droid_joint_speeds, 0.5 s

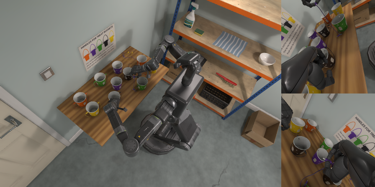R joints 99 19 -85 123 52 -80 78, 397 71 1070, 18 10 -98, 85 48 21, 0, tips 18 36 106, 19 54 108, 6 45 62, -10 43 56, -22 42 51. L joints 21 89 -24 117 114 -55 -45, 359 325 963, 2 -5 -100, -47 88 -5, 12, tips 17 -28 106, 17 -66 108, 7 -43 74, -10 -40 66, -21 -39 60. Torso joints 303. Base. Camera -79 730 2143, 26 -45 -85, -80 -60 7

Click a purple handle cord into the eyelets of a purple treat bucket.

[0.08, 0.00, 0.06, 0.19, 0.09, -0.12, 0.13, 1.00, 0.000, 0.000, 0.000, 0.000, 0.000, 0.000, 0.000, 0.000, 0.000, 0.000, 0.000, 0.000, 0.000, 0.000, 0.000, -0.01, -0.01, -0.01, 0.00, -0.01, 0.00, 0.00, 0.88, 0.000, 0.000, 0.000, 0.000, 0.000, 0.000, 0.000, 0.000, 0.000, 0.000, 0.000, 0.000, 0.000, 0.000, 0.000, 0.004, 0.000, 0.000, 0.000]
